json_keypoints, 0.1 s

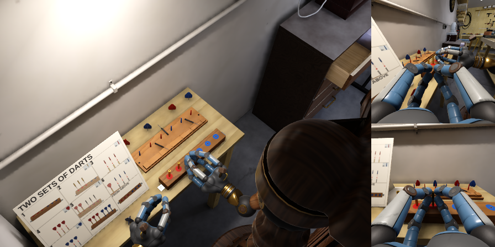R 505 35 82, 100 5 5, 7 -69 -72, 15, tips 0 -17 179, 17 0 179, 0 17 179, -17 0 179. L 445 247 109, 43 -90 -2, -63 -31 71, 13, tips 0 16 179, 16 0 179, 0 -17 179, -16 0 179. Base. Camera 46 575 1431, 37 -40 -84, -70 -71 3
{"right": {"points": [385.2, 28.9, 75.8, 503.7, 47.0, 94.4, 506.2, 22.6, 69.2], "thumb": [0.0, -17.4, 179.1], "index": [17.2, 0.3, 179.2], "middle": [-0.4, 17.4, 179.2], "ring": [-17.0, 0.0, 178.9]}, "left": {"points": [393.7, 355.1, 111.7, 434.4, 241.4, 121.2, 455.2, 251.7, 97.8], "thumb": [0.0, 15.9, 178.7], "index": [16.0, -0.4, 179.0], "middle": [0.3, -16.7, 178.6], "ring": [-16.1, 0.0, 178.6]}, "base": [0.0, 0.0, 0.000]}

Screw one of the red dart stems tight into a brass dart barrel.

{"right": {"points": [384.9, 28.9, 75.8, 503.3, 47.0, 94.5, 505.8, 22.5, 69.2], "index": [17.6, 0.4, 179.3], "middle": [-0.3, 17.2, 179.2], "ring": [-17.4, 0.1, 179.1]}, "left": {"points": [393.4, 355.3, 111.7, 434.1, 241.6, 121.2, 454.9, 251.9, 97.8], "index": [15.6, -0.5, 178.5]}}
